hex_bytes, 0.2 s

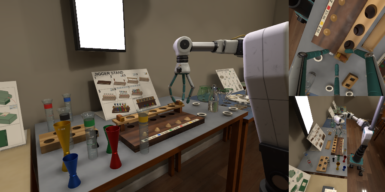R 200 207 819, 1 100 0, -58 0 81, 64, tips 0 -38 200, 33 19 200, -33 19 200. Base. Camera 308, -1 21 98, 100 3 0

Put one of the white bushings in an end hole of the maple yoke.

6F785E72B7FD7FE87AA2A800800800800800800800800800800800800
